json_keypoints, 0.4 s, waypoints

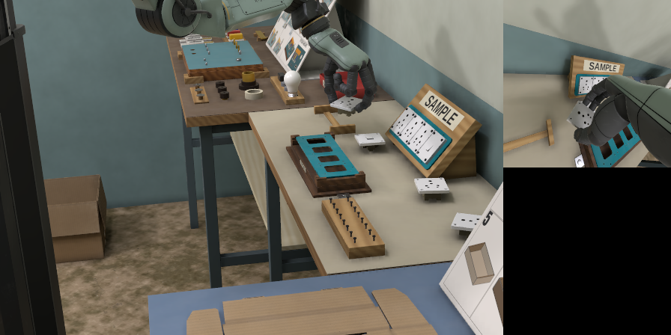R 552 382 100, -1 10 -99, 86 -51 -6, 53, tips 20 19 149, 31 92 150, 9 91 150, -13 49 78. Base. Camera 528 -1388 619, -10 93 -36, 99 9 -4
{"arm": {"points": [553.9, 369.8, 219.7, 520.7, 400.5, 102.6, 584.0, 363.3, 98.0], "thumb": [19.6, 18.8, 149.2], "index": [30.8, 92.1, 150.2], "middle": [8.5, 90.6, 150.2], "ring": [-13.3, 48.9, 78.4]}, "base": [0.0, 0.0, 0.000]}

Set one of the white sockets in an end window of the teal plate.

{"arm": {"points": [502.9, 311.9, 209.2, 490.1, 357.5, 93.6, 524.4, 297.3, 87.0], "thumb": [19.7, 21.5, 149.0], "index": [30.8, 90.9, 150.1], "middle": [8.5, 89.4, 150.0], "ring": [-13.3, 48.9, 78.5]}, "base": [0.1, 0.0, 0.000]}
